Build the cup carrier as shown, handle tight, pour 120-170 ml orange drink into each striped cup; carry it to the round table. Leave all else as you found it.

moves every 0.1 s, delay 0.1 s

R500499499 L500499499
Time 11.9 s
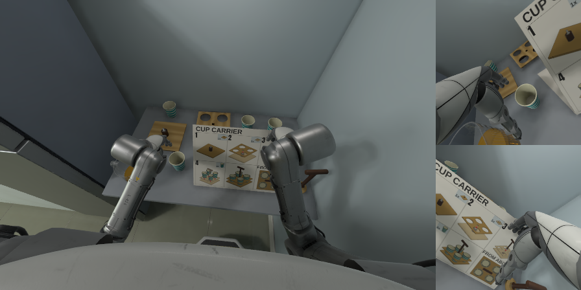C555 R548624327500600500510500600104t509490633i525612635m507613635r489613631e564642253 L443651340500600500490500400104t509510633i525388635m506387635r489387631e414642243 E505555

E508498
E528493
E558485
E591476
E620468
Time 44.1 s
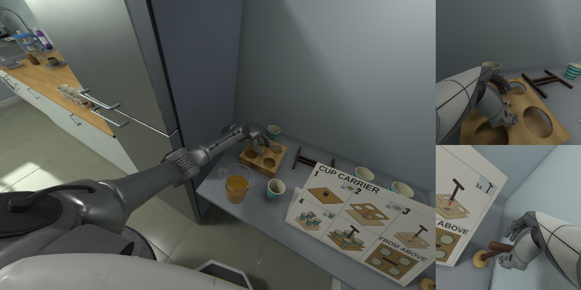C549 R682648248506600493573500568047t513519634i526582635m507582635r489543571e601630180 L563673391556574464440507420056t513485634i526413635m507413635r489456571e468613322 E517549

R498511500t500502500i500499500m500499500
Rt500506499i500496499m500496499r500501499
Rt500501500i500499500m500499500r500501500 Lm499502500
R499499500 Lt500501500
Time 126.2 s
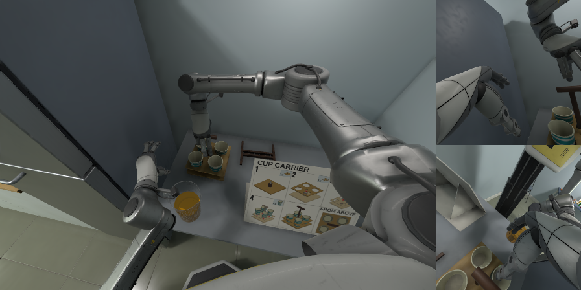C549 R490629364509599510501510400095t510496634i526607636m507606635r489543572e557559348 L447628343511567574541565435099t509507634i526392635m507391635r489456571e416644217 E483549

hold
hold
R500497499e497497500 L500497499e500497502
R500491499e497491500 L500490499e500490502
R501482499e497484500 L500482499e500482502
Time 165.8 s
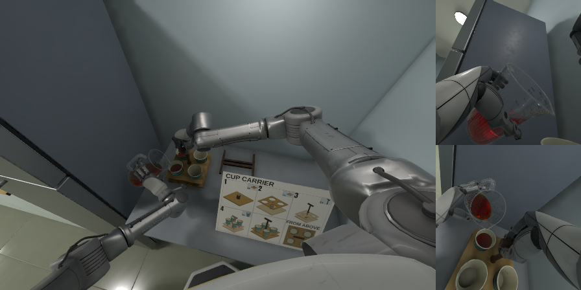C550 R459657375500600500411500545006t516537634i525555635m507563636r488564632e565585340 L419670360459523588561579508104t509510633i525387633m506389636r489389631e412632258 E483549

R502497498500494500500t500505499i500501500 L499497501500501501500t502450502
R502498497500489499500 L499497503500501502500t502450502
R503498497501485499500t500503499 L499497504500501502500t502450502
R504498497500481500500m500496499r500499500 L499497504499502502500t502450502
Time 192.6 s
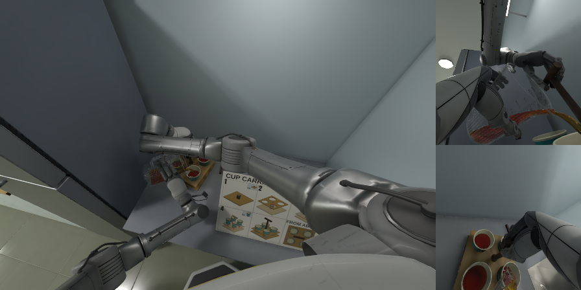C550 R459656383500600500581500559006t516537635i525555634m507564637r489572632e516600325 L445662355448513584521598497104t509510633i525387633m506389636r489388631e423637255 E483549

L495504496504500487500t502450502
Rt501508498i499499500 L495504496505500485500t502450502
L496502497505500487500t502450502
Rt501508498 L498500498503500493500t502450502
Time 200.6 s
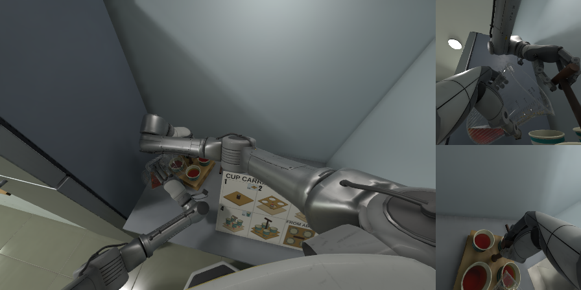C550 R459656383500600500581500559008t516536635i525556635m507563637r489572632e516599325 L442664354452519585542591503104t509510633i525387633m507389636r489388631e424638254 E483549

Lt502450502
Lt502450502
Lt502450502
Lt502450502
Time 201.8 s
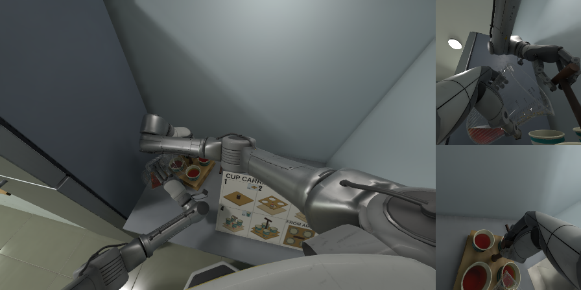C550 R459656383500600500581500559008t516536635i525556635m507563637r489572632e516599325 L442664354452519585542591503104t509510633i525387633m507389636r489388631e424638254 E483549

L495496497504499490500t502450502
L493495497505499488500t502450502
L493495497505500486500t502450502
L493494496505500486500t502450502
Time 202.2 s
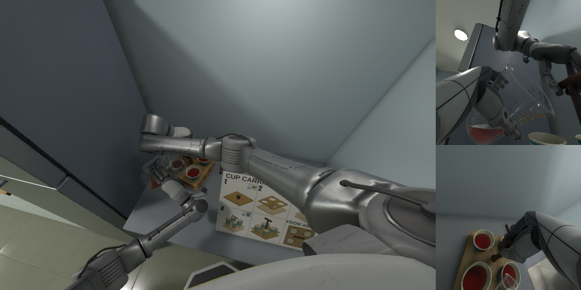C550 R459656383500600500581500559008t516536635i525556635m507563637r489572632e516599325 L440664353454521586554584509104t509510633i525387633m507389636r489388631e424638252 E483549

L493494496506499486500t502450502e497500499
L492495497506499487500t502450502e496499500
L493495497505500487500t502450502e496500498
L493495496505500486500t502450502e496501495
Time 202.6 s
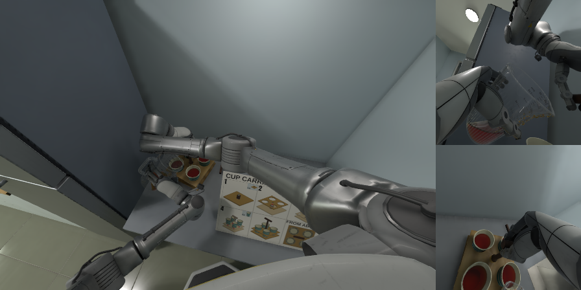C550 R459656383500600500581500559008t516536635i525556635m507563637r489572632e516599325 L437662353458523588571569515104t509510633i525387633m506389636r489388631e422639250 E483549

L493495494505500486500t502450502e495502493
L494496490504502487500t502450502e491502489
L497499484503505487500t502450502e486502483
L498501479502507488500t502450502e481502477
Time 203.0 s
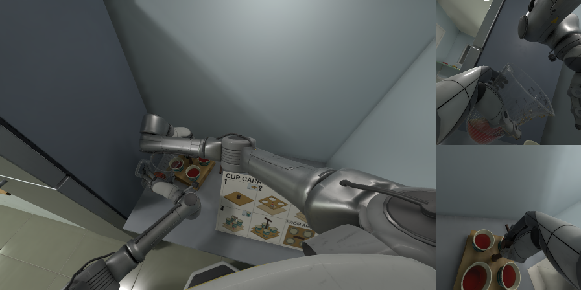C550 R459656383500600499581500559008t516536635i525556635m507563637r489572632e516599325 L434661350465526590584551518104t509510633i525387633m506389636r489388631e418640245 E483549

L500503474501509489500t502451502e478502473
L502504472501511490500t502451502e475499471
L503504471501512491500t502451502e474496471
R502498498 L503505471500512491500t502451502e474494472
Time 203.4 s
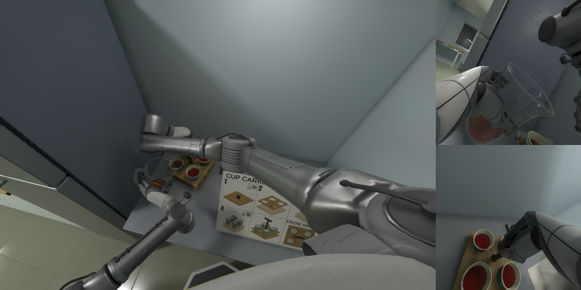C550 R459656383500600500581500559008t516536635i525556635m507564637r489572632e516599325 L434663341482529594593535507104t509510633i525387633m506389636r489388631e409640233 E483549

L503506472500512491500t502451502e474493474
L502505473500512491500t502451502
Rt501505498m500495498 L502504474500513492500t502451502
L503505474500513492500t502451502
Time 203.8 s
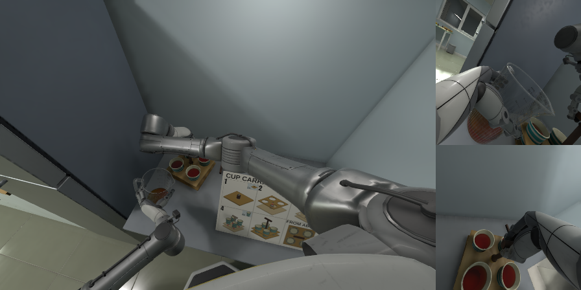C549 R459656383500600500581500559008t516536635i525556635m507564637r489572632e516599325 L436666329503530595597521490104t509510633i525386633m506389636r489388631e398637221 E483549

Rt501506499 L503505476501513492500t502451502
Rt501509498i500498499m499494498 L502505476501513491500t502451502
Rt501513496i499495498m499493497r500498499 L502506477500512492500t502451502
Rt501512496i499496499 L502510479500511493500t502451502e482486490
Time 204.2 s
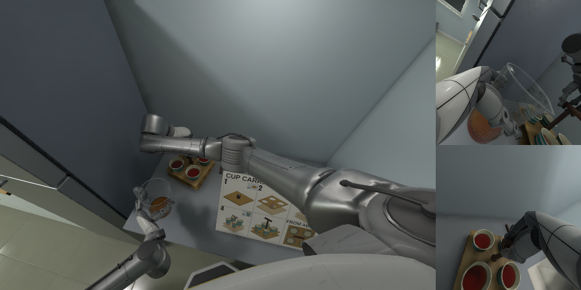C549 R459656383500600499581500559007t516537635i525556635m507563637r489572632e516599325 L438669319525528593595508471104t509510633i525386633m506389636r489388631e387631212 E483549

Rt501510497i499498500 L502514483501509495500t502451502e489491494
Rt501509498 L502515491501505497500t502451502e498498499
Rt501509498m499494498r500499500 L502515497t502451502
Rt501508498 L502512499t502451502
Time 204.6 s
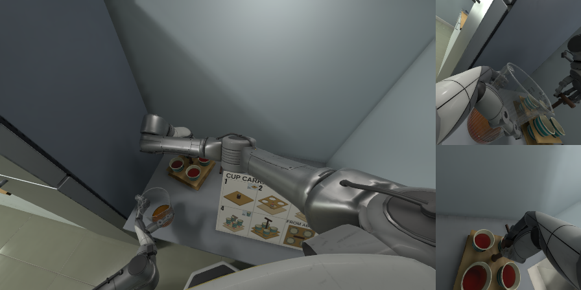C549 R459656383501600500581500559005t516538634i524555635m507563637r489572631e516600325 L439674312539525589591501460104t509509633i525386633m506389636r489388631e383627208 E483549

Rt501507498i501500500m499495498 L501508499t502451502
Rt500506499i501501500 Lt501451502
Rt500505499 L501500499t501451502
Rt500504499i500501500 Lt501451502
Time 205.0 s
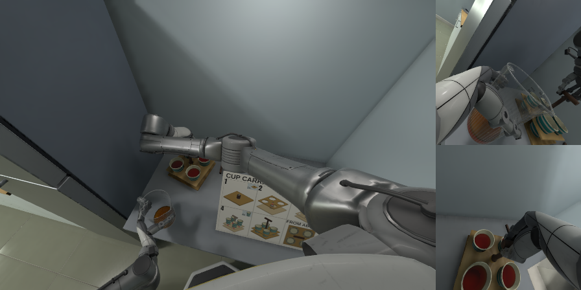C549 R459656383501600500581500559007t516537635i525555635m507563637r489572632e516600325 L439679312539525589591500459104t509510633i525386633m506389636r489388631e384629208 E483549

Rm500495498 Lt501451502
Lt501451502
Rt500504499i500501500 Lt501451502
Rm499496498 Lt501451502
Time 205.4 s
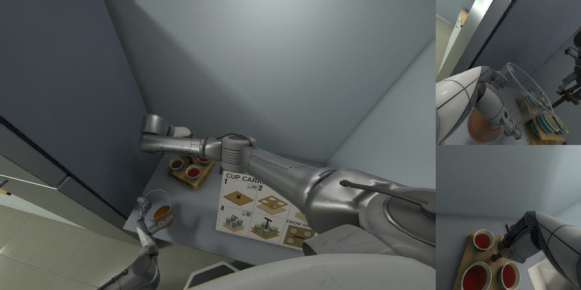C549 R459656383500600500581500559007t516536635i525556635m507563637r489572632e516600325 L439679312539525589591500460104t509509633i525386633m507389636r489388631e384629208 E483549

L501499499500500501500t501451502
Rt501505499m499495498 L501497499t501451502
Ri500499500 L501497499500500500500t501451502
Lt501451502
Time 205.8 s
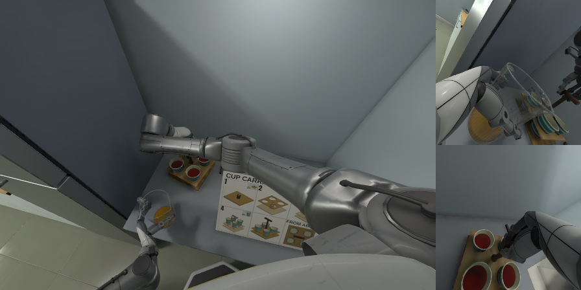C549 R459656383500600500581500559008t516536635i525557635m507563637r489572632e516599325 L438678312539525589591500460104t509510633i525386633m506389635r489388631e384628208 E483549

Lt501451502
Lt501451502
L501497499t501451502
Lt501451502
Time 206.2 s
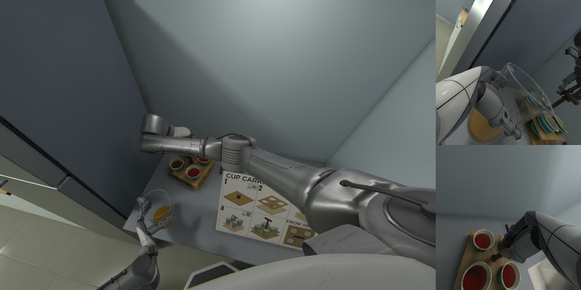C549 R459656383500600500581500559007t516536635i525556635m507563637r489572632e516599325 L438678312539525589591500460104t509510633i525386633m506389635r489388631e384628208 E483549

Lt501451502
Lt501451502
Lt501455502i499522504m500516500
R502498499500500500500t502516495i499495498m499492497r500498499 L502500499t500478504i499511503m500508501r500503501
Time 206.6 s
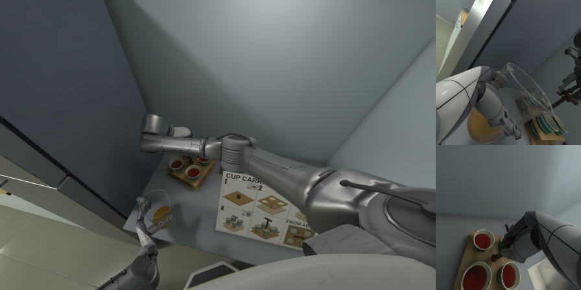C549 R459656383500600500581500559007t516536635i525556635m507563637r489572632e516599325 L438678312539525589591500460104t509510633i525386633m506389635r489388631e384628208 E483549

R502498499500499500500t503530488i497487494m499488494r500496499 Lt500501500i500500501m500500501r500499500
R502498499500498500500t506542478i496481490m499484492r500494498 Li500499500m500499500
R502497499500497501500t505540479 L501499499r500499500
R502496499500497501500t504536480i496482490m499488494r500493498 L501499499t500497501i500501499m500499499
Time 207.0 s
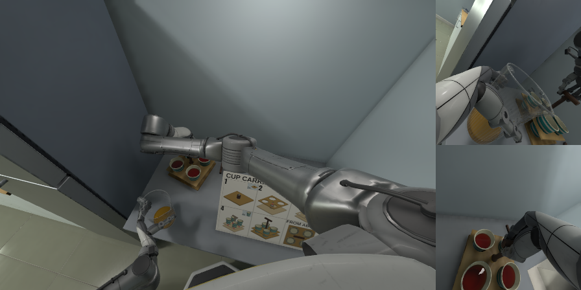C549 R459657383501600500579499561000t517541633i524553634m507560635r489572631e517600325 L439678312539525589591500460104t508515631i525383632m506388636r489387631e384628208 E483549

R502496499499498501500t504534482i496480490m499495498r500492498 Lt500497501i500500499m500498499r500498499
R501496498499498500500t503534482 Lt500501499i500495496m500494496r500494497
R501496498500498500500t503533483 Lt499508494i500488492m500489493r500491495
R501496499500497501500t503533483i495479489r501492498 L498498492t499509493i500487492m500492495r500492495
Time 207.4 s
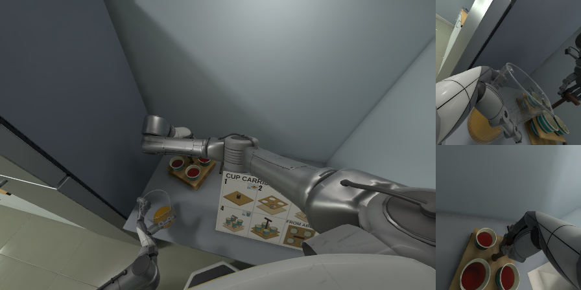C549 R459657383501600499576500565000t518544633i525554634m507555634r488572631e518600326 L438678312539525589591500459104t508514632i525382630m506385634r489385630e384628208 E483549

R502496499500497501500t503533482 L494496481t499506496i500493496
R502496499500497501500t503533482i495479488 L491494473t500501499i500499500
R501497498500497501500t502530485i496480490m500498499 L489492470t500501500i500502502
R501497499500497501500t500522490i497484492m499500500r501494498 L488491470i500503502
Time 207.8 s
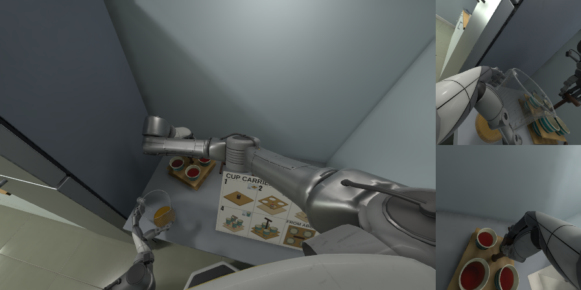C549 R459657383501600499573500568000t518544632i524554634m506555634r488571631e520601326 L436677306539525588591500460104t508520627i525371624m506377629r489377625e381626202 E483549

R501497499500497501500t501526488i496482491m500499500 L487490470501498500500i500503502
R502496499500497501500t501529485i496480489m500498499r501493498 L483488470501495500500i500503502e491486480
R502496499500497501500t500522490i498484492m500501500r501495498 L478486471501491501500i500503502
R502496499501497500500t500524489i496483492m500501500r501494498 L474484473501489501500i500503502
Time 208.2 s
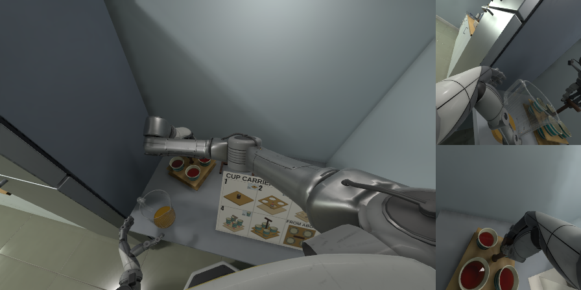C549 R459657383500600499570501571000t518543632i524554634m506555634r488570631e521601327 L429673293536525590593500463104t508521627i525375626m506377629r489377625e376619193 E483549

R501496499501497500500t500528487i496482491m499500500 L469484474500487500500t500499501i500502502
R501497499500497501500t500526488m500500501 L466485475500487500500
R501497499500497501500t500527487i495481490 L465486475501487500500e492483484
R502496499500497500500t501530485i495478489m500499500 L464486476501486500500e492483486
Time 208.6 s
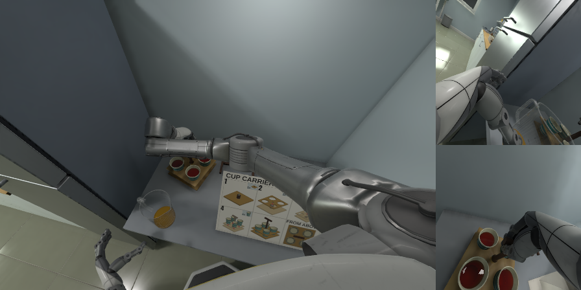C549 R459657383500600499567500574000t518544632i525555634m506555633r489570630e522601327 L415667283520526594598501479104t508520627i525377629m506377629r489377625e373612183 E483549

R502496499500497500500t501532483i495477487m500498499r500494498 L464486476501486500500e493483487
R502496500500496501500t501533483 L464486476501486500500
R501496499500496501500t501532483i495476487 L464486476501486500500
R502496499500497500500t501532483m500499500 L468486478500488501500
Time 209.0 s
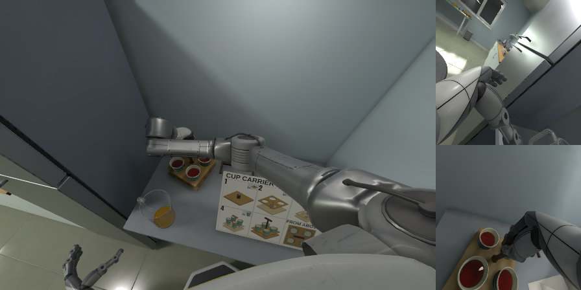C549 R459657383500600499563501577000t518544632i524554634m506554633r489569630e525601328 L396660272499525597600500501104t508520628i525378629m506377629r489377625e369601175 E483549

R501496499500497500500t500533483 L472488481500489501500
R501496499501497501500t500532483 L481492487500492500500
R501496499501496501500t500532483 L492496494501496500500
R502496499500496501500t500532483
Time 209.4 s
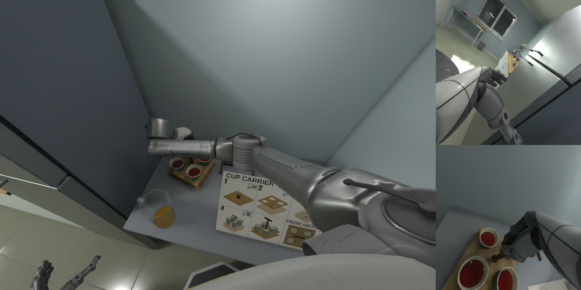C549 R459657383500600499561500579000t518544632i524555634m506554634r489569630e526602328 L385656265487526596599500513104t508520628i525378629m506377629r489377625e367596172 E483549

R502496499500497500500t500532483m500501500
R502496499500497500500t500532483
R501496499500497500500t499532483
R501496499500497501500t499532483i495475486
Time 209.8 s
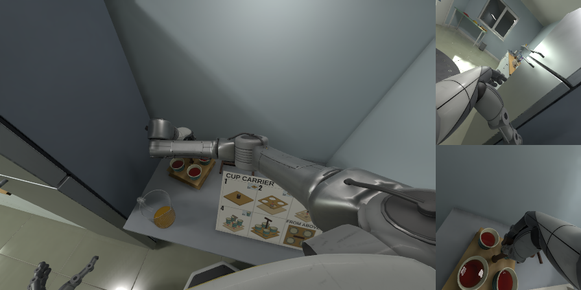C549 R459657383500600499557500582000t518544632i524555634m506554634r489569630e527602328 L385656265486525596599500514104t508520628i525378629m506377629r489377625e367597172 E483549

R501496499t499532483
Rt499532484
Rt499532484
Rt498532484i495475486m500500501
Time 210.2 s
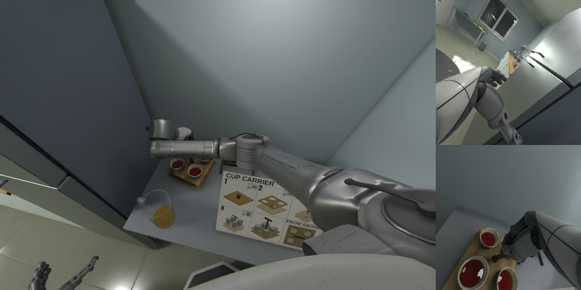C549 R459657383500600499555500583000t518544632i524555634m506554634r489569630e528602329 L385656265486525596599501514104t508520628i525378629m506377629r489377625e367597172 E483549

Rt498532484
Rt498532484
Rt498532484
Rt498532484
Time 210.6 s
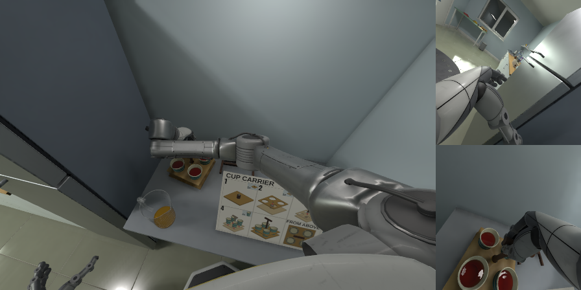C549 R459657383500600499555500583000t518544632i524555634m506554634r489569630e528602329 L385656265486525596599501514104t508520628i525378629m506377629r489377625e367597172 E483549

Rt498532484
Rt497532484m500501500
Rt497532484
Rt497532484
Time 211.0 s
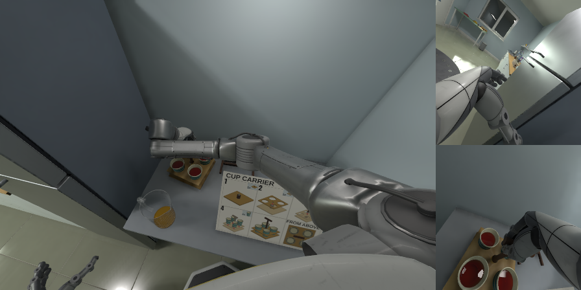C549 R459657383500600499555501583000t518544632i524555634m506554634r489569630e528602329 L385656265486525596599501514104t508520628i525378629m506377629r489377625e367597172 E483549

Rt497532484
Rt497531484
Rt497531484
R502493499t496531484i494474485m500501501
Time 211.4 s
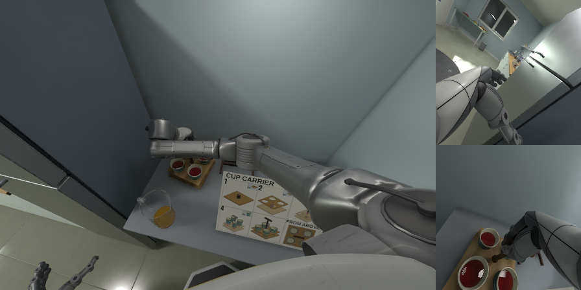C549 R459657383500600499555501583000t518544632i524555634m506555634r489569630e528602329 L385656265486525596599501514104t508520628i525378629m506377629r489377625e367597172 E483549

R502487499t496531484r501494498
R501482499t496531484
R501481499t496531484i494475486e499490506
R501481499t496531485
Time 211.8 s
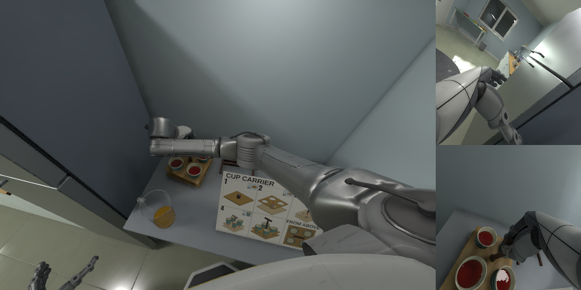C549 R459654383500600499555501584000t518544632i525554634m506555635r489570630e528601329 L385656265486525596599501514104t508520628i525378629m506377629r489377625e367597172 E483549

Rt496532484m500499499
Rt496532484
Rt496532484
Rt495531484i494474485
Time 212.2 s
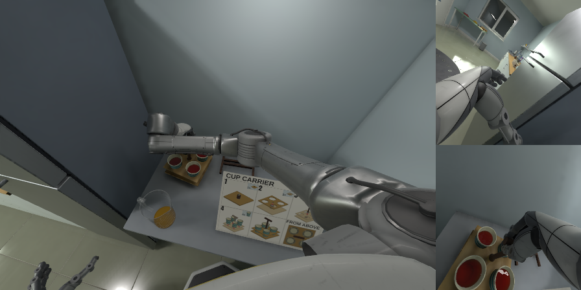C549 R459651383499600499555501584000t518544632i525554634m507555635r489569630e529600331 L385657265486525596599501514104t508520628i525378629m506377629r489377625e367597172 E483549

R501495499500500499500t495531484
Rt495531484
Rt495531484
Rt495531484
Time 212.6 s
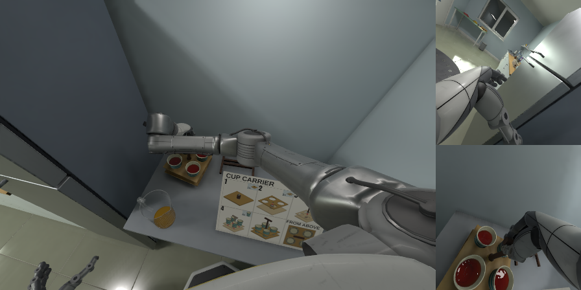C549 R459651383500600499555500584000t518544632i524554634m507555635r489569630e529599330 L385657265486525596599501514104t508520628i525378629m506377629r489377625e367597172 E483549

R502495499t495531484m500500501
Rt495531485
Rt495531485
Rt494531485
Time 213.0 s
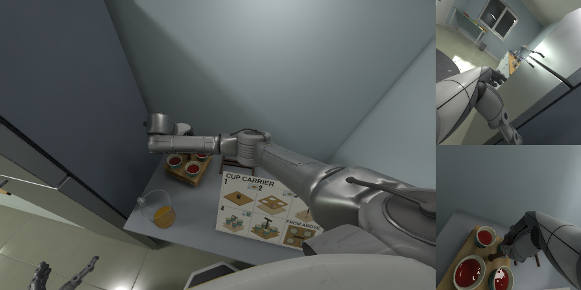C549 R459651383500600499555500584000t518544632i524554634m507555636r489569630e529599330 L385657265486525596599501514104t508520628i525378629m506377629r489377625e367597172 E483549

Rt494531484m500500499
Rt494532484i494474485
Rt494532484
Rt494532484
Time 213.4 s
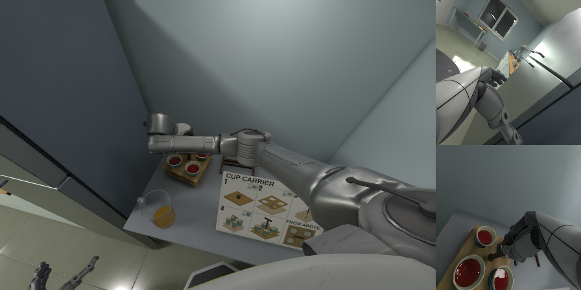C549 R459651383500600499555500584000t518544632i524554634m507555635r489569630e529599330 L385657265486525596599501514104t508520628i525378629m506377629r489377625e367597172 E483549

Rt494532484
Rt494532484
Rt494532484
Rt494532485m500500501
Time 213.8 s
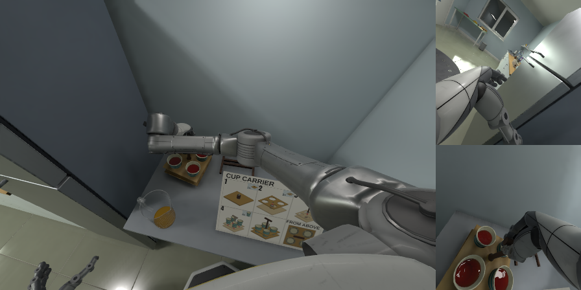C549 R459651383500600499555500584000t518544632i525554634m507555635r489569630e529599330 L385657265486525596599501514104t508520628i525378629m506377629r489377625e367597172 E483549

Rt494532485
Rt494532484
Rt494532484
Rt494532484
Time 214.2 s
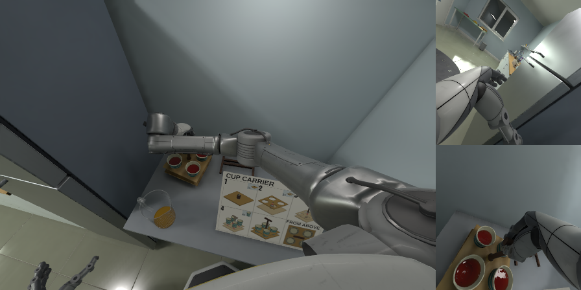C549 R459651383500600499555500584000t517543633i524554634m507555636r489569630e529599330 L385657265486525596599501514104t508520628i525378629m506377629r489377625e367597172 E483549

Rt494532484
Rt494532484
Rt494532484
Rt494532484
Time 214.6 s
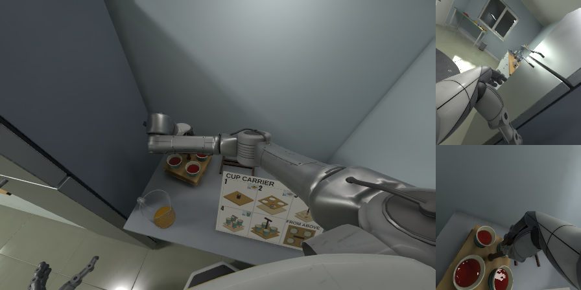C549 R459651383500600499555500584000t518543633i524554634m507555636r489569630e529599330 L385657265486525596599501514104t508520628i525378629m506377629r489377625e367597172 E483549

Rt494532484
Rt494532484
Rt494532484
Rt494532484m500500499
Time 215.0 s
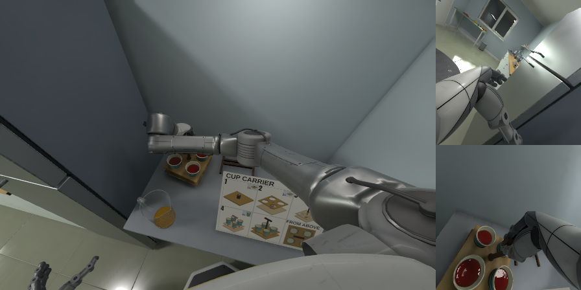C549 R459651383500600499555500584000t518543633i524554634m507555636r489569630e529599330 L385657265486525596599501514104t508520628i525378629m506377629r489377625e367597172 E483549

Rt494532484
Rt494532484
Rt494532484
Rt494532484m499500500
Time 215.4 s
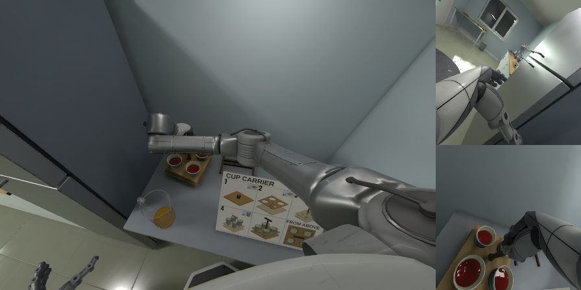C549 R459651383500600499555500584000t518544633i525554634m507555635r489569630e529599330 L385657265486525596599501514104t508520628i525378629m506377629r489377625e367597172 E483549

Rt494532484
Rt494532484
Rt494532484
Rt494532484
